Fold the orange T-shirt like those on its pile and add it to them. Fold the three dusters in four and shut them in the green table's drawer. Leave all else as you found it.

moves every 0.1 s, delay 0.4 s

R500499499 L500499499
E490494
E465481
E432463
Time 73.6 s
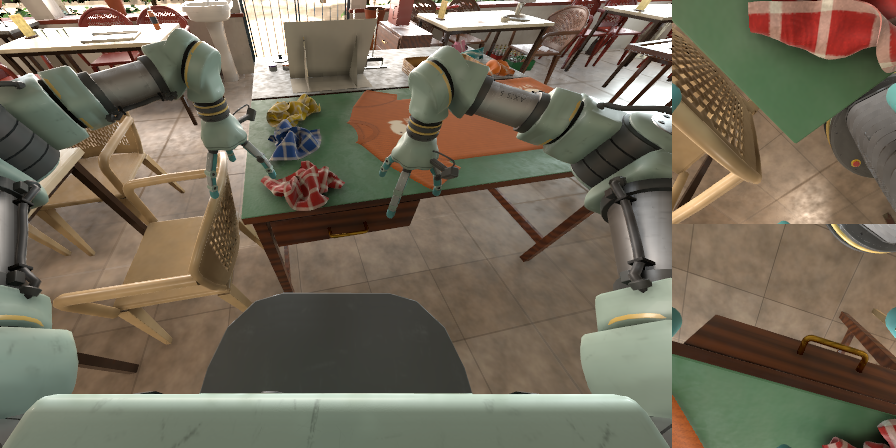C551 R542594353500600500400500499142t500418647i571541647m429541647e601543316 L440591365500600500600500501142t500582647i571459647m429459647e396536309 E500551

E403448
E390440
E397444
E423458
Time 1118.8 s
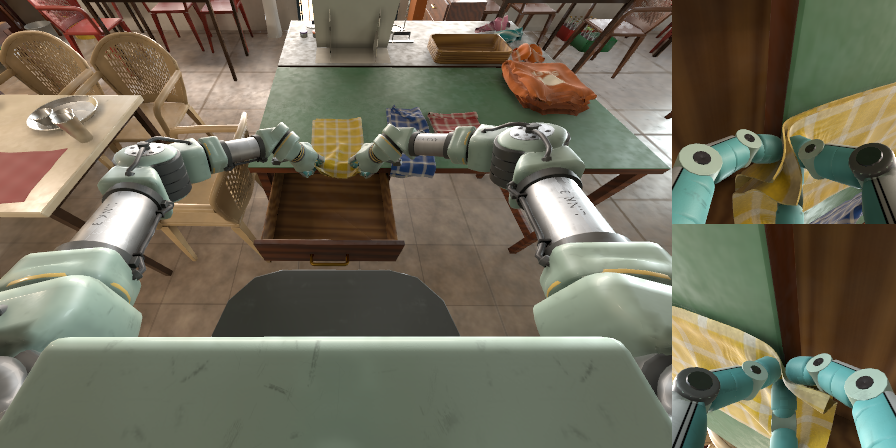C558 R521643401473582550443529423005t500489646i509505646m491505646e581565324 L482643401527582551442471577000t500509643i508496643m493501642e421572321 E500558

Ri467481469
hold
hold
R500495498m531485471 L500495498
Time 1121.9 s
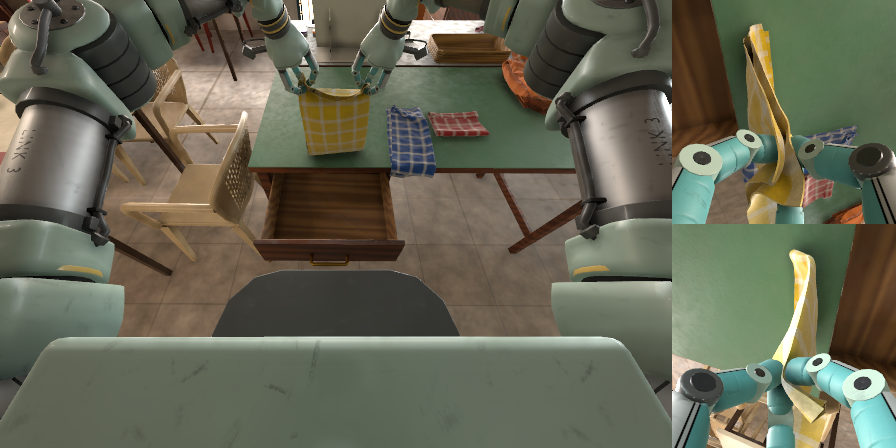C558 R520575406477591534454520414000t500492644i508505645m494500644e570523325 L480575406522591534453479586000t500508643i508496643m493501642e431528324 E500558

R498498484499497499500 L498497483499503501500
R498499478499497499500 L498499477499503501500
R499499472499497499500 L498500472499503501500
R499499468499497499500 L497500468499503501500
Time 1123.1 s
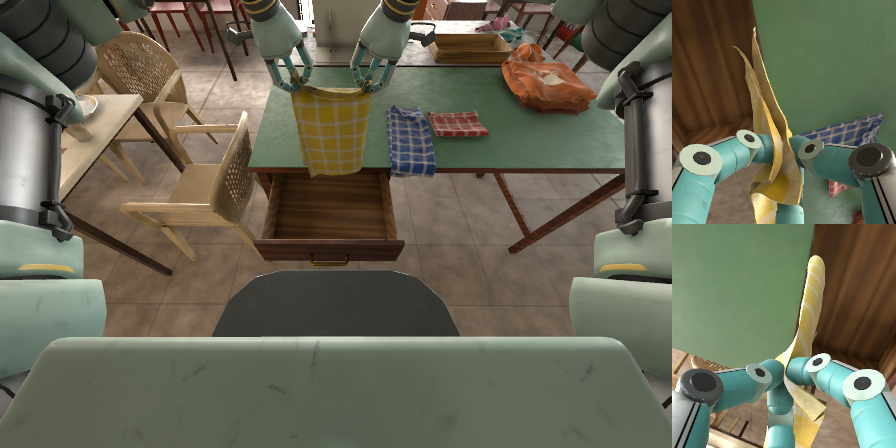C558 R518568389478594527463518409000t500492644i508505645m494501644e579514320 L478568389521594528462482591000t500508643i508495643m493501642e419521319 E500558

R498513467498495499500 L498513467499505501500
R498515467498495499500 L498515467499505501500
R498517468498495498500e508502498 L498516468498505502500
R498518468498495498500 L498517469498505502500
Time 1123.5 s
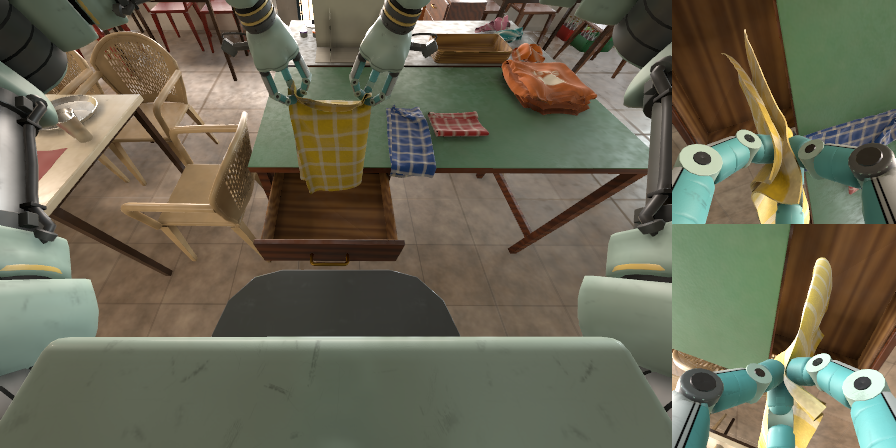C558 R517570379478594525468517407000t500492644i508505645m494501644e584513318 L478570379522594525467483593000t500508643i508495643m493501642e413521317 E500558

R499518470498495498500 L498518470498505502500
R499518471498495499500 L498519471498505501500
R499518474499495499500 L499519473498505501500
R499518476499495499500 L499518476499505501500
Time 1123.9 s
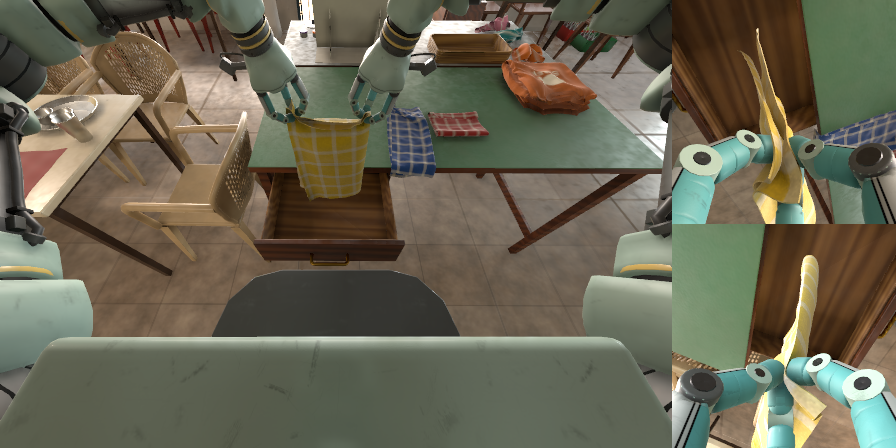C558 R517575369478595522473516405000t500492644i508505645m494501644e589514317 L477575369522595523472484595000t500508643i508495643m493501642e407523314 E500558

R499517478499496499500 L499517479499504501500
R499517480499496499500 L499517480499504501500
R499517481499497499500 L499517481499503501500
R499517482499497499500 L499517482499503501500
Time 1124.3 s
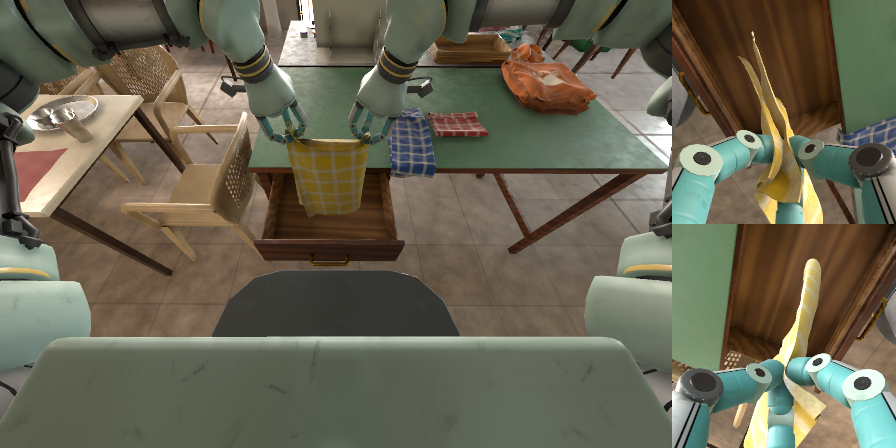C558 R516581360478596519479514403000t500492644i508505645m494501644e591515316 L477581359521596519478485596000t500508643i508495643m493501642e403525313 E500558

R499517483499497499500 L499517483499503501500
R499518483499497499500 L499518483499503501500
R500518484499497499500 L499518485499503501500
R500519485 L499518486500503501500
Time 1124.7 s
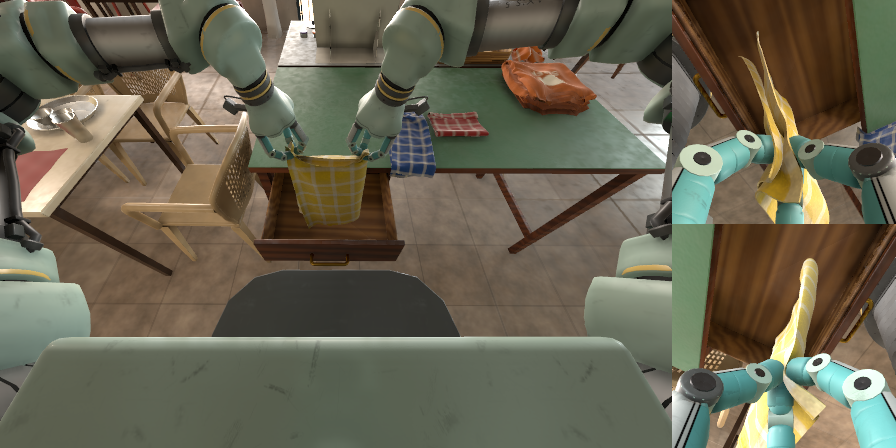C558 R516587353479596517483514402000t500492644i508505645m494501644e592517316 L476587353521596518482486597000t500508643i508495643m493501642e400528312 E500558

R500519487499497499500 L499519487499503501500e499508501
R500518489 L499519488
R500516491500497499500 L499516491499502501500m529511475
R500513493 L500512493
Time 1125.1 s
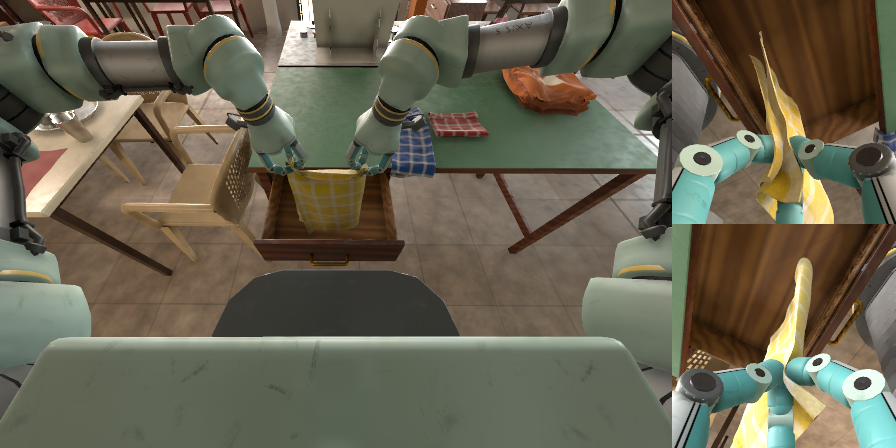C558 R516594348479597515487513402000t500492644i508505645m494501644e593520317 L476593348520597516486487598000t500508643i508495643m493501642e399532312 E500558

L500507495
R500503497
hold
hold
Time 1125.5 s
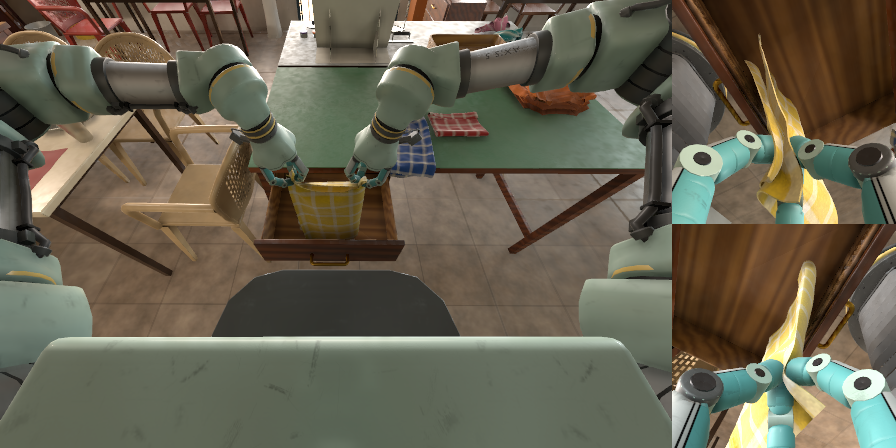C558 R516600345480597514489512401000t500492644i508505645m494501644e593523318 L476600344520597514488488599000t500508643i507495643m493501642e398534312 E500558

hold
hold
hold
hold
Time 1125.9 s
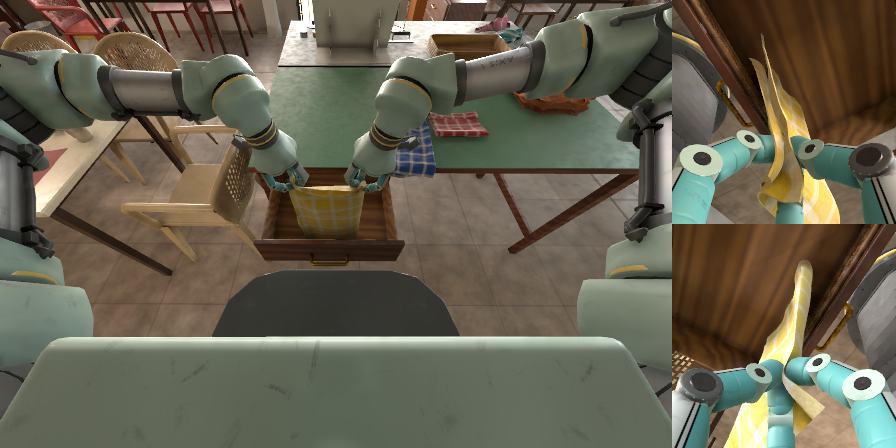C558 R515602344480597514491513401000t500492644i508505645m494501644e593524319 L476602343520597514489488599000t500508643i507495643m493501642e398535313 E500558

hold
hold
hold
hold
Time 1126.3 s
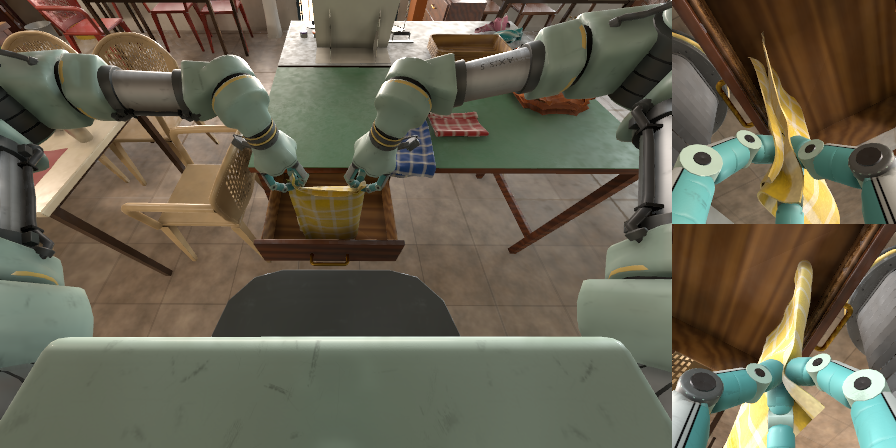C558 R515602344480597514491512401000t500492644i508505645m494501644e593524319 L476602343520597514489488599000t500508643i507495643m493501642e398535313 E500558

R500501500499502500500 L500501500500498500500
R500503502499505501500 L500504502500496499500
R500507504499509502500 L500507505499492499500
R501510507499511502500 L500510507499489498500
R501511510499513502500 L500511510499487498500
R501511512499514502500e497510504 L500511511499486497500
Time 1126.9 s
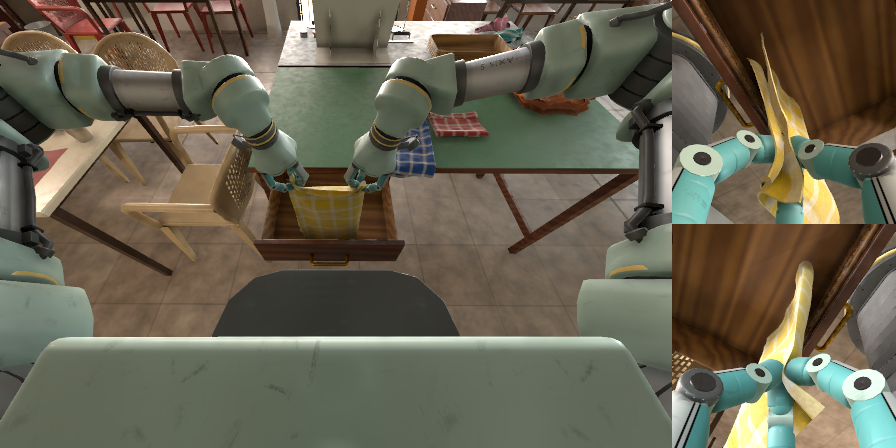C558 R515602344480597514490512401000t500492644i508505645m494501644e593525319 L476602344520597514489488599000t500508643i507495643m493501642e398535313 E500558

R500510513499513503500e496510504 L500510513499487497500
R500509514499512503500 L500509514499488497500
R501509517500510503500 L500508517500489498500
R501508519500510502500 L501508520500490498500
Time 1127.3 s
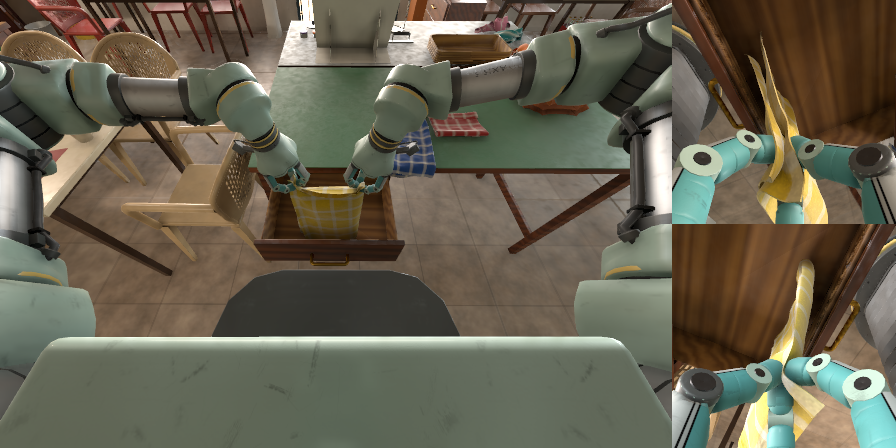C558 R515605346480597515479510403000t500492644i508505645m494501644e592528320 L476605346520597515478489597000t500508643i508495643m493501642e398538313 E500558

R501508522500509502500 L501508522500491498500
R500507524500509502500 L501507524500491498500
R500507525500509502500 L500506525500491498500
R500506526501509502500 L500506525500491498500
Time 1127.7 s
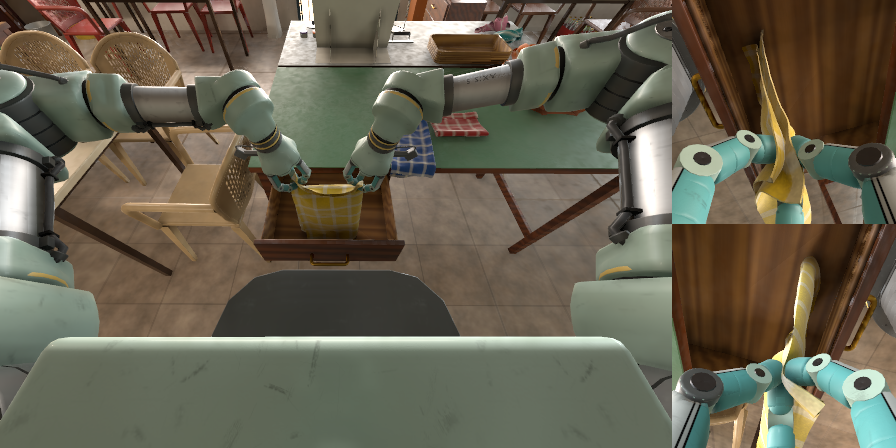C558 R515609351479596516465508407000t500492644i508505645m494500644e592530321 L475609351521596517464491593000t500508643i508495643m493501642e399542314 E500558

R500506526501510502500 L500506526501491497500
R501506525501510503500 L500506526501491497500
R501506525500509503500 L500507525501491498500
R501506524500508502500 L500506524501491498500
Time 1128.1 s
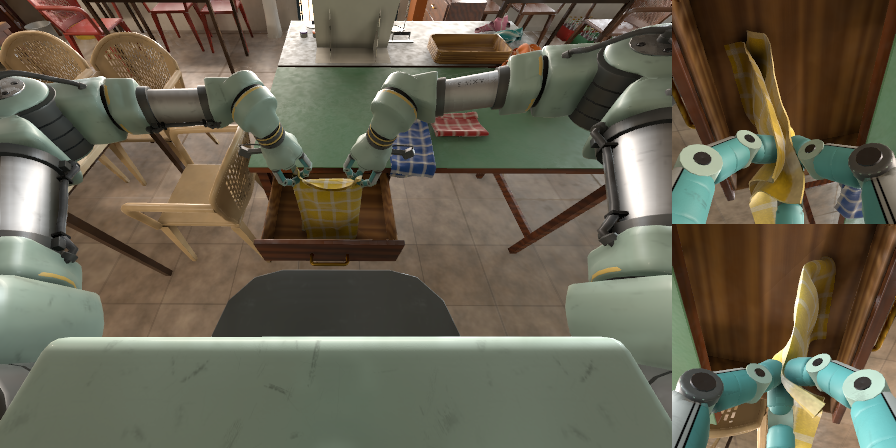C558 R515612359478596518456507411000t500492644i508505645m494500644e590534322 L476612359521596519455493589000t500508643i508495643m493501642e401545315 E500558

R500507523501506502500 L501506523501493498500
R500507522502505501500 L501506522501495499500
R500507521502504501500 L500507521501497499500
R500507521502503501500 L500507521502497499500
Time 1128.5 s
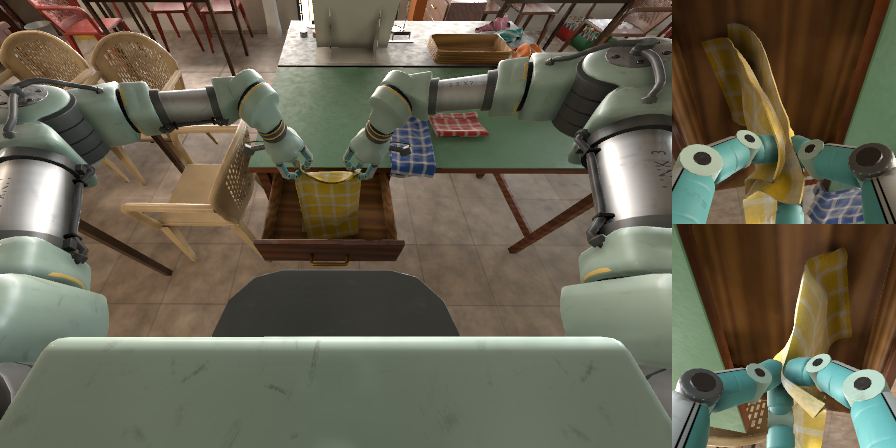C558 R515614368478595521446506416000t500492644i508505645m494500644e588538323 L475614368522595521446494584000t500508643i508495643m493501642e404548317 E500558

R500506521502503501500 L500507521502497499500
R500507521502503501500 L500507521502497499500
R501507521 L500506521502497499500
R501506521502503501500 L501506520502497499500
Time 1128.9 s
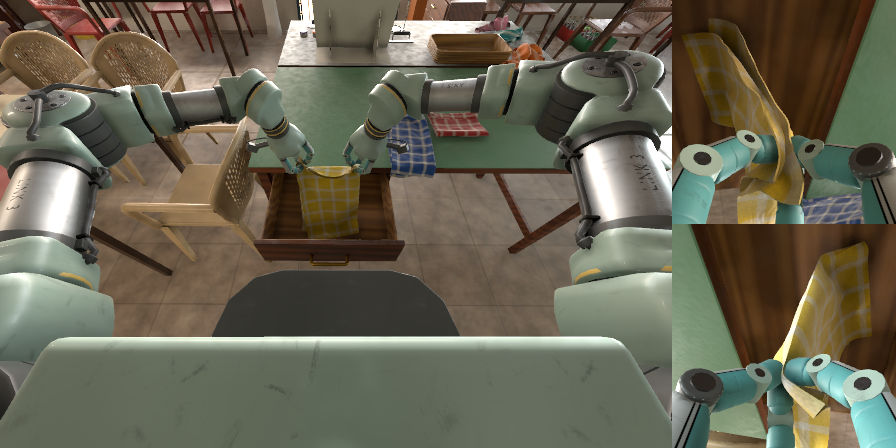C558 R515617375478595523441506420000t500492644i508505645m494500644e585541325 L476617375522595523440494580000t500508643i508496643m493501642e407550319 E500558

R501506520502503501500 L500506520502497499500
R500507520502503501500 L501507520502497500500
R500507520502503501500 L500507520502497500500
R500507519501503501500 L500506519502497499500
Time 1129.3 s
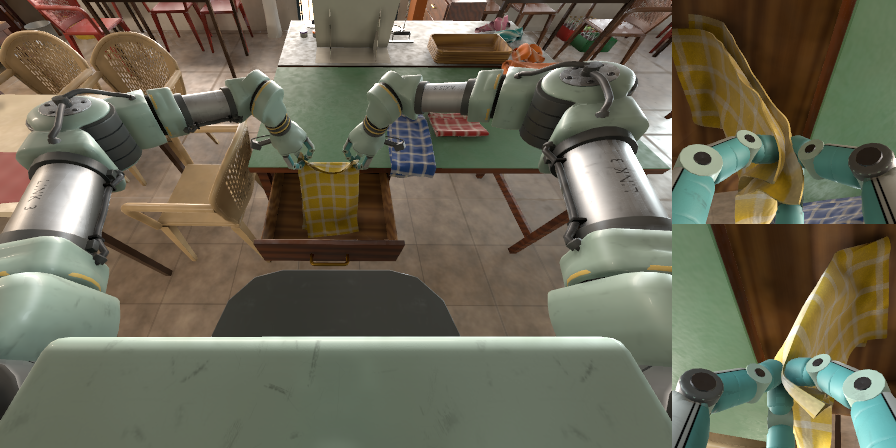C558 R515620383478594525438506422000t500492644i508505645m494500644e582544326 L475619383522594526438494578000t500508643i508496643m493501642e411553320 E500558

R501506519501503501500 L500506519502497499500
R501506518502503501500 L500506518502497499500
R500505515 L500506516
R501504512502502500500 L500504512501498500500
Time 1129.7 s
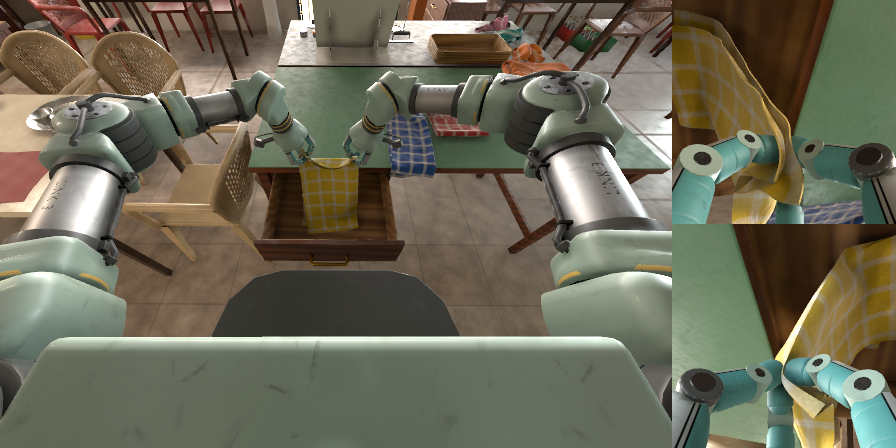C558 R515622390477593528436507424000t500492644i508505645m494500644e578548327 L475622390522593528435493576000t500508643i508496643m493501642e415555322 E500558

hold
hold
R500499499
hold
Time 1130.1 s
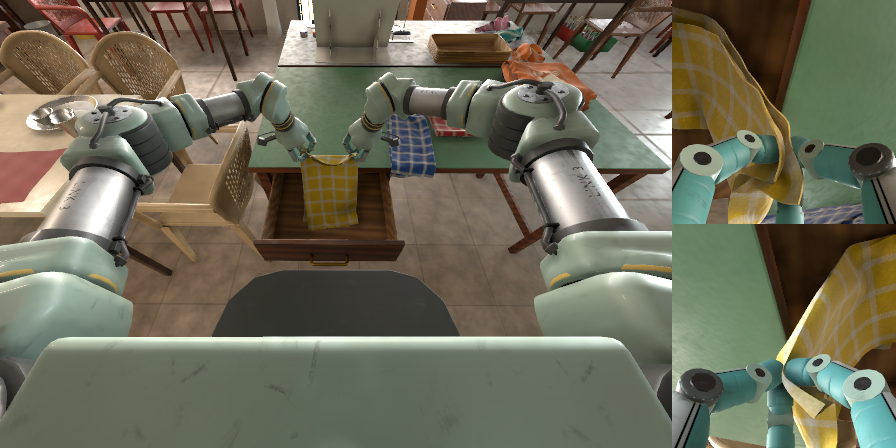C558 R515625396477593529433507426000t500492644i508505645m494500644e574551328 L475625396522593530433492573000t500508643i508496643m493501642e420558323 E500558

hold
hold
hold
hold
R500495495499501500500 L500495495
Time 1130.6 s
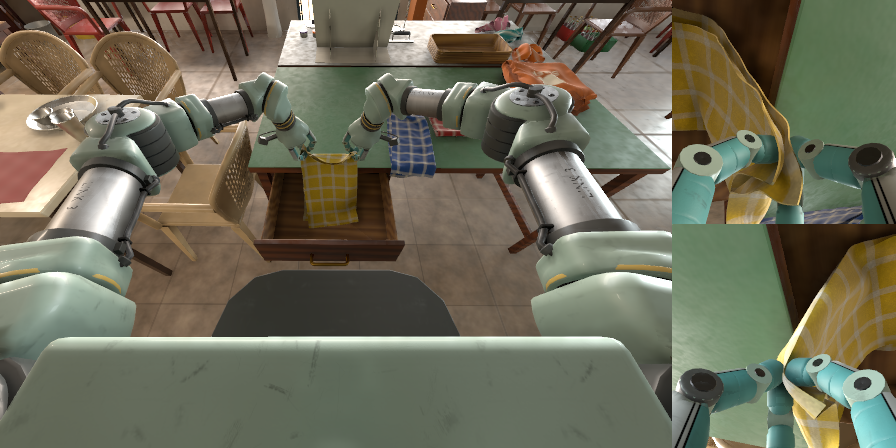C558 R515625399478592531433508427000t500492644i508505645m494500644e573552328 L475625398522593531432492573000t500508643i508496643m493501642e421559323 E500558

R501491491 L500491491499499499500
R501485485498502501500 L500485485498498499500
R501481480498502501500 L500481481498498499500
R500478477498502501500 L500478478498498499500
R501478476497502501500 L499479477498498500500
R500479477497502501500 L500480476497497499500
R501481477497503501500e509484497 L500481477
